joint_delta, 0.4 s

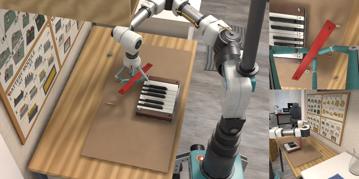R joints 104 53 -96 109 -86 90 -89, 484 -190 86, 1 -2 -100, 82 -58 2, 30, tips 0 -24 166, 16 12 165, -17 12 165. Torso joints 280. Base. Camera 419 1043 1513, 3 -64 -77, -100 -3 -1

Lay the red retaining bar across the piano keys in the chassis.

R470461503569489473380485t500506498i498496499m502496498 T501 B500500500
